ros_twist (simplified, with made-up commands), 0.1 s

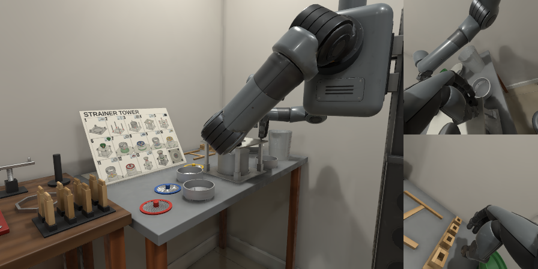R 698 -375 106, 24 -4 -97, 96 -12 24, 38, tips 16 20 123, 26 74 125, 6 74 125, -13 40 66. L 342 -135 166, 0 3 -100, -29 96 2, 22, tips 17 -29 123, 25 -66 124, 6 -68 124, -14 -43 56. Base. Camera -35 775 312, 60 -79 -15, -80 -61 0

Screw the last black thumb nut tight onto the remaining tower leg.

right_twist: {linear: {x: 0.000, y: 0.000, z: 0.000}, angular: {x: 0.00, y: 0.00, z: 0.00}}
right_gripper: {position: 0.037}
right_thumb: {thumb_x: 0.000, thumb_y: 0.000, thumb_z: 0.000}
right_index: {index_x: 0.000, index_y: 0.000, index_z: 0.000}
right_middle: {middle_x: 0.000, middle_y: 0.000, middle_z: 0.000}
right_ring: {ring_x: 0.000, ring_y: 0.000, ring_z: 0.000}
left_twist: {linear: {x: 0.004, y: -0.009, z: 0.003}, angular: {x: 0.00, y: 0.00, z: 0.00}}
left_gripper: {position: 0.007}
left_thumb: {thumb_x: 0.000, thumb_y: 0.000, thumb_z: 0.000}
left_index: {index_x: 0.000, index_y: 0.000, index_z: 0.000}
left_middle: {middle_x: 0.000, middle_y: 0.000, middle_z: 0.000}
left_ring: {ring_x: 0.000, ring_y: 0.000, ring_z: 0.000}
cmd_vel: {linear: {x: 0.000, y: 0.000}, angular: {z: 0.00}}
